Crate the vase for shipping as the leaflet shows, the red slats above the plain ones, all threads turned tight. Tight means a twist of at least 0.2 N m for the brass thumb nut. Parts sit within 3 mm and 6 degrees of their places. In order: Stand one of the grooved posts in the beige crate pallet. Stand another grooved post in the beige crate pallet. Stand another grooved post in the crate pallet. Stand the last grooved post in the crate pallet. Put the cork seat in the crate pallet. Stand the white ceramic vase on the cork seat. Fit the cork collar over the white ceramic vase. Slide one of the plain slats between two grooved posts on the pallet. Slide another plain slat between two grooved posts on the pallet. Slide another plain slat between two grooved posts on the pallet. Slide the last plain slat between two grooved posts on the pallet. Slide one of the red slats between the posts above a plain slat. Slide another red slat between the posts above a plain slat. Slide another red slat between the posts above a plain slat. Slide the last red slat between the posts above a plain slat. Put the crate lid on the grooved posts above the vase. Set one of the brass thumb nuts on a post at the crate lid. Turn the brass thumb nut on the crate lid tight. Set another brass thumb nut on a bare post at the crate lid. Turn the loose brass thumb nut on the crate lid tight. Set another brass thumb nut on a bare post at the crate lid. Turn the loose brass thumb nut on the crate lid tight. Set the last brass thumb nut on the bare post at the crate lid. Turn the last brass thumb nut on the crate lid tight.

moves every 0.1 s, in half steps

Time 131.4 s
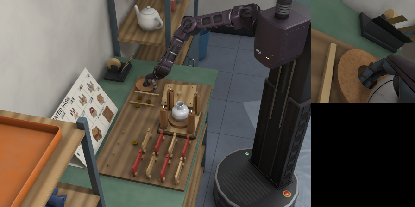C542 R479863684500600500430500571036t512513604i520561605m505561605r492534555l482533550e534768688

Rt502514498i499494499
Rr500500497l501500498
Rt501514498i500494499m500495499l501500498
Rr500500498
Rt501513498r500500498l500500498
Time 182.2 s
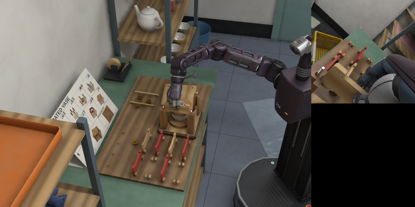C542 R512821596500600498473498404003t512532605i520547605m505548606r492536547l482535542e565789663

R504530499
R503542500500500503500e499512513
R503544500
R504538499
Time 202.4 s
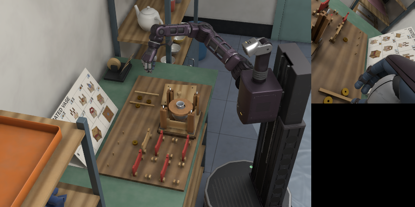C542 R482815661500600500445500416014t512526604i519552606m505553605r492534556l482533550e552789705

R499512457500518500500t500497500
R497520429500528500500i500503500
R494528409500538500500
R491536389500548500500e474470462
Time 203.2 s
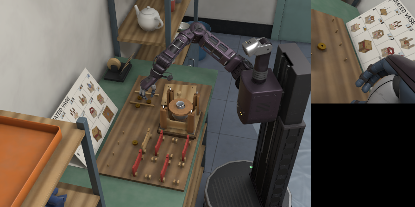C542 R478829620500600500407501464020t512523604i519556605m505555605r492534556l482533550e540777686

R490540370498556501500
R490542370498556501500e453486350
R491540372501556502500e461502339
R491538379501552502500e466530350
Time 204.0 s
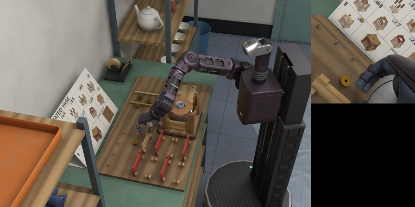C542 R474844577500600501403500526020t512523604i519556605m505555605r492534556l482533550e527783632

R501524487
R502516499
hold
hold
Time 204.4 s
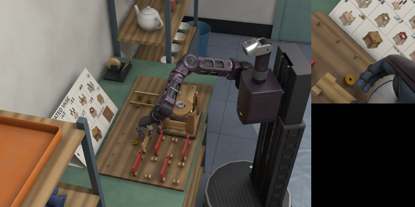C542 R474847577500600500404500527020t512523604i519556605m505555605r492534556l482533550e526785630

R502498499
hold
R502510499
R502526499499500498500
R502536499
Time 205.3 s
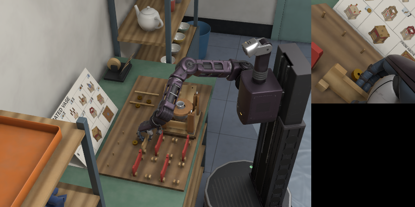C542 R474855577501600500404501527020t512523604i519556605m505555605r492534556l482533550e525790629

hold
Rt501505500i500495500m500496500
hold
Ri500495500m500496500
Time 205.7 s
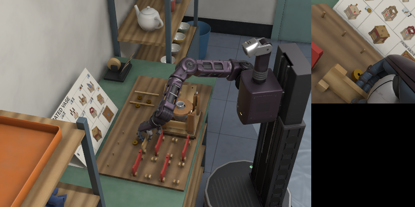C542 R473855577501600500404501527013t513526604i520552605m505553605r492534556l482533550e525790629

Rt500504500i500495500m500496500
Rt500504500i500495500m500496500
Rt500504500i500494500m500496500
Rt500499500i500498500m500495500
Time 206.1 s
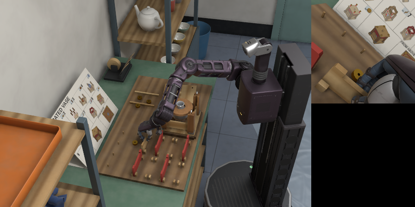C542 R473855577500600500404501527006t513529605i520547606m505548605r492534556l482533550e525790629

Ri500500499m500495500
Rt500505499i500496499m500500499
Rt501511497i499494498m500500498r500500499l500500499
Rt501515496i499493498m500497498r500500497l500500498
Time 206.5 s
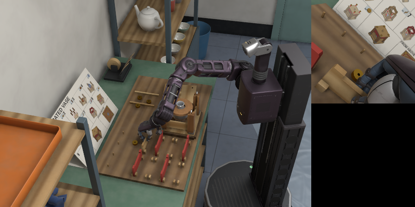C542 R473855577500600500404501527005t513529605i520546606m505547605r492534555l482533550e525790629

Rt501514495i498492497m500495498
Rl501500498
Rr500500498l501500498
Rt501512496r500500498
hold
Rr500500498l500500498
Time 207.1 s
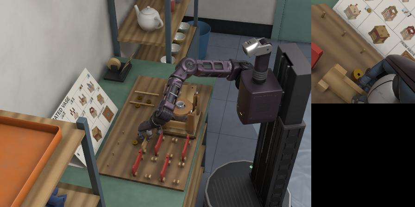C542 R473855577500600500404500527003t513530604i520546606m505547605r492533551l483533546e525790629

R503496500
R503480500
R502458499r500501498l500501498
R502434499
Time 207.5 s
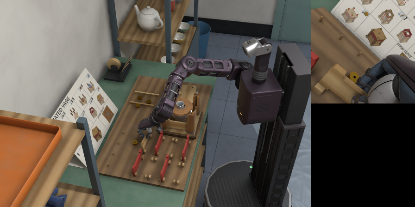C542 R473849577501600500404501527003t513530604i520546606m505547605r492534549l482534544e525788630

R503422500
R503430500e515462504
R502446499t502512496i498492497r500501499l500501499e518462495
R502470499
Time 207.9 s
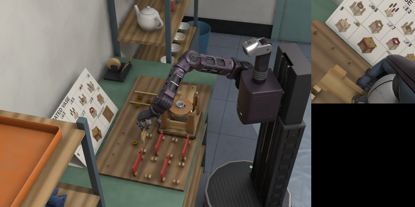C542 R473836577500600500404500527003t513530604i520546606m506547605r492535548l482535543e528780630

hold
hold
R502500499r499501499
hold
R504486499
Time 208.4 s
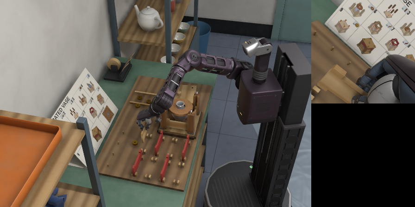C542 R473836577501600500404501527003t513530604i520546606m506547605r491536547l482535542e529779630

R506464501500500503500
R515438514500500507500e520454515
R529418531502500510500e538426530
R545414554503502515500e547414550
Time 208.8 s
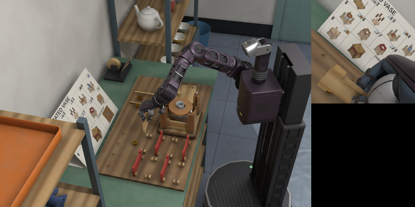C542 R477823581495600501404495527003t513530604i520546606m506547605r491536547l482535542e533770633

R557426567504504519500
R559442571505504521500
R553460561505502518500e553442551
R541474547505502514500e552450532
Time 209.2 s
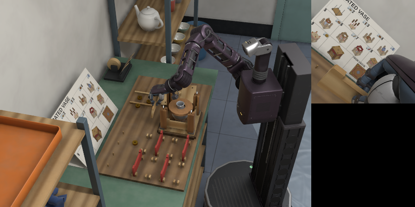C542 R488812595481598503406480529003t513530604i520546606m506547605r491536547l482535542e544756646

R534482537504502509500e542464525
R537482542505502511500
R550478558505502518500
R558478569505502521500
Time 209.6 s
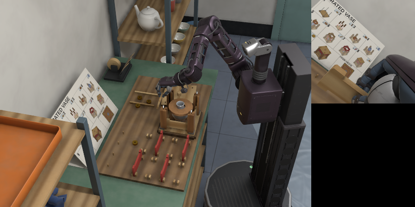C542 R496808606470595507409469529003t513530604i520546606m506547605r491536547l482535542e553749653

R561484570507504520500
R549502556506504515500
R530526533504502509500e520490508
R512542514e508490480
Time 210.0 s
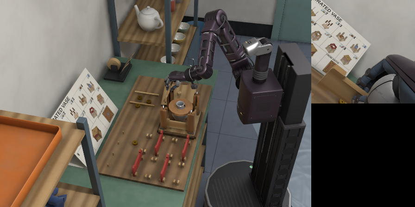C542 R504810616461591509413460529003t513530604i520546606m506547605r491536547l482535542e560745661

R504544502501500502500e498494470
R502532499e492502479
R500516497
hold
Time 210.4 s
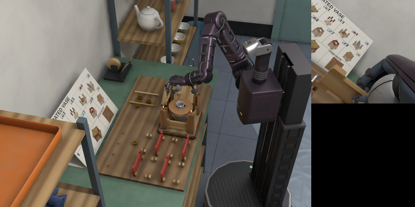C542 R504815616460591510414459529003t513530604i520546606m506547605r491536547l482535542e560745657

hold
Rt503512496i498491496m499496498
R502500499
R499504498503500500500
R499510498
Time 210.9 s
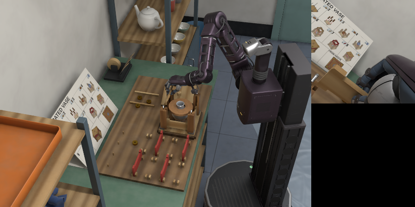C542 R504816616460591510414459529003t513530604i520545605m505547605r491536547l482535542e559745656

R500512497
R502510499
R502508499
R503506498
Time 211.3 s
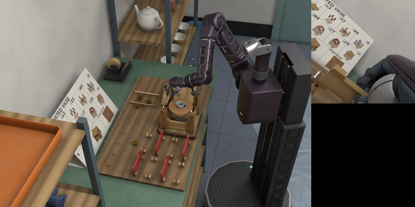C542 R504818616460591511414459529003t513530605i520545605m505547605r491536547l482535542e558745655

R505504497
R505502497499498498500
R497500500497500485500
R488498504495500472500
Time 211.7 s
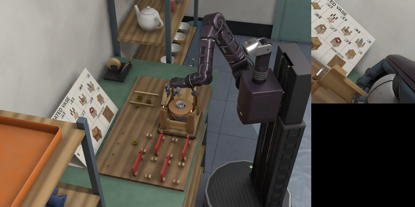C542 R504819616464593510412462529003t513530605i520545605m505547605r491536547l482535542e557746657

R483496504493500466500
R482498503494500463500
R483500500495500465500
R484500499495500469500
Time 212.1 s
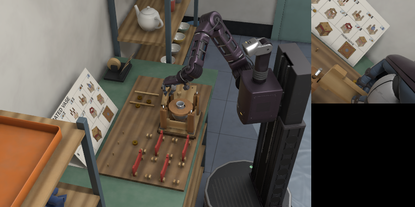C542 R501819617488599505406487530003t513530605i520545605m505547605r491536547l482535542e555749664

R489500495497500482500
R494500495e497500495
R500504497497500500500
R503504500494500502500
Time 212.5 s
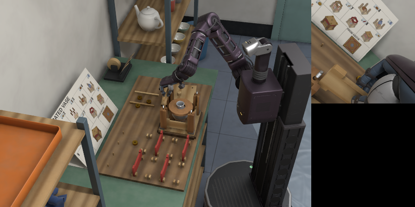C542 R500819617497600503405496531003t513530605i520545605m505547605r491536547l482535542e553750664

R501508502
R501508502
hold
hold
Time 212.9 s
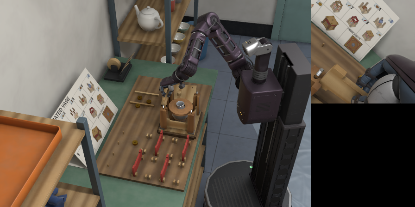C542 R500821617496600501405496531003t513530605i520545605m505547605r491536547l482535542e553751666

hold
R500514500e487514506
R500532500499500498500e474526511
R500544497e469526505
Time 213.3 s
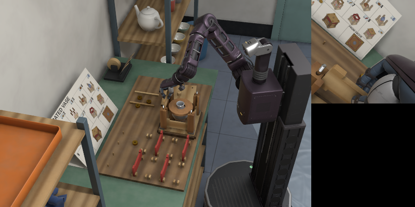C542 R500825617497600501405497531003t513530605i520545605m505547605r491536547l482535542e550754667

R500546497499500498500
R502540499
R502530499500500497500t502509497i498493497m500498499
R502516499t501503499i499498499m500499500
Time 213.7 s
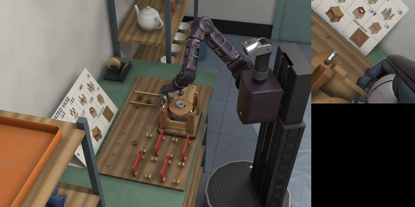C542 R500833617498600501405498531004t513529605i520545605m505547605r491536547l482535542e546757666

R500504497500500500500t500499500i500501500m500501500
Rt500497500i500503500m500503500
R503498498t500496500i500504500m500505500
Rm500503500
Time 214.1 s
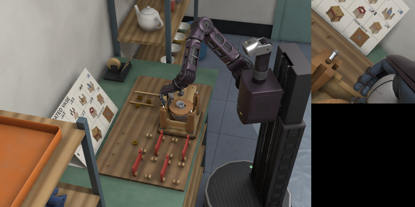C542 R500833617498600500405498531010t513527604i520549605m505551605r491536547l482535542e545757666

Rt500497500m500502500
Rt500497500
hold
hold
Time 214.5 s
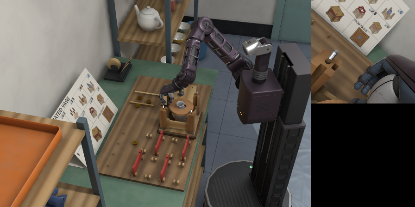C542 R500833617498600500405498531013t513525604i520550605m505552605r491536547l482535542e545757666

Rt500497501
hold
hold
hold
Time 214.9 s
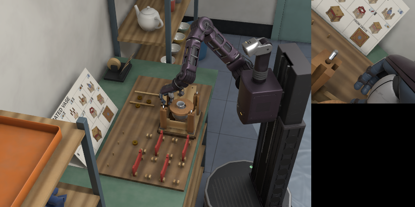C542 R500833617498600500405498531014t513524605i520550605m505552605r491536547l482535542e545757666

R502478499t500498500
R502456499
R502434499t500501500i500503500r500500501l500499502
R502426499499500498500t500503500r500499503
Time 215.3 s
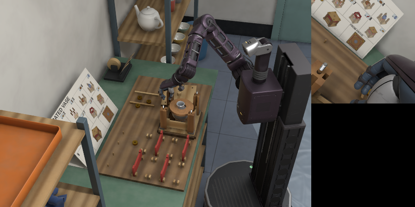C542 R500823617498600500405498531015t513524605i520552605m505552605r491536547l482535543e548755668

R502434499498500497500i500502500m500501500r500498506l501498505e527482510
R502454499l500499503
R500476497r500500502
R500492497r500500502l500500501
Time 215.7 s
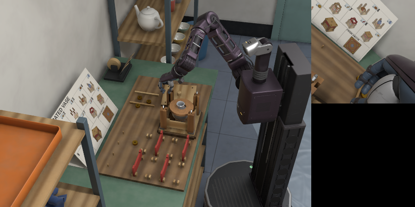C542 R500815617499600499405500531014t513526605i520553605m505553605r491534552l481533547e552752669

hold
Rl501500501
Rr500500502l501500501
Rl500500501
R503500498500502500500t500497500i500503500m500503500l500500501
R515500494500510500500l500500501
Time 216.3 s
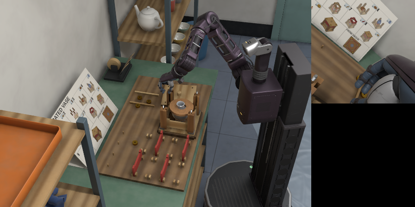C542 R500815617500600499405500532017t513525605i520554605m505554605r491534555l482533549e552752669

R532500490502522499500
R552500483502536499500e524470451
R570500478502548499500l501500501e541456427
R582500474500558500500e547456418
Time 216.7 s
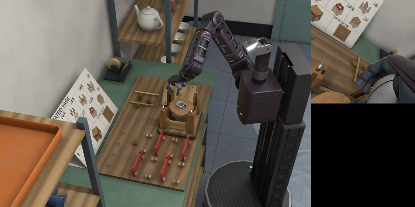C542 R512815614500600500418500557020t513523605i520556605m505556605r491534555l482533550e557747660

R586500473500562500500e541466420
R589504474502564499500e544474420
R589506474502564499500e553476416
R585516475502560499500e549484419
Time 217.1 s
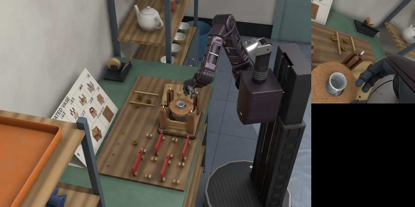C542 R530816609499600500451499587020t513523605i520556605m505556605r491534556l482533550e567740643

R574532477500552497500e528496432
R550556484499536498500e487512453
R524572493499520498500e450526474
R508574497e435532484
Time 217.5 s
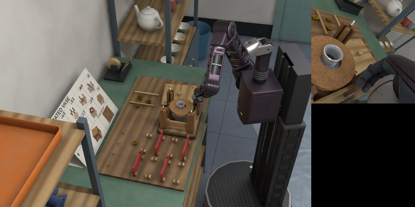C542 R539828607499600500472499596020t513523605i520556605m505556605r491534556l482533550e566742632

R503562498e443532489
R502544499e457526494
R497528500e467520499
R493514500e475514506
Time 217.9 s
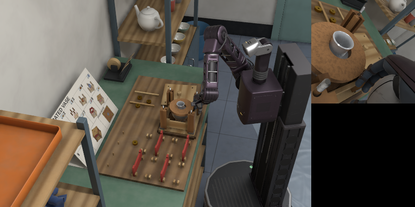C542 R538837606500600500472500596020t513523605i520556605m505556605r491534556l482533550e557747631

R491504501e478512511
R488500501e479510512
Re484510511
R503498498
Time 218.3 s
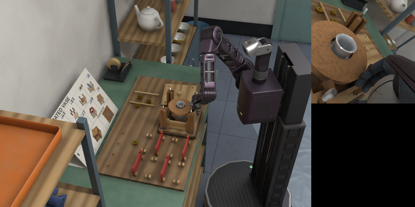C542 R536837607500600500472500596020t513523605i520556605m505556605r491534556l482533550e553749633

R515494497
R517478496
R509460499e538474505
R496440501e564460504
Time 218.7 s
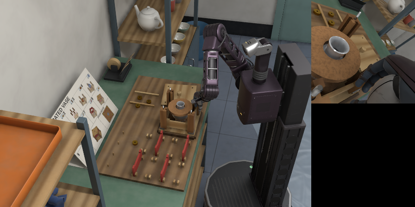C542 R538831607500600500472500596020t513523605i520556605m505556605r491534556l482533550e556747634

R485428503e582456499
R473426507e581464494
R464432508e570476488
R466448507e550486484
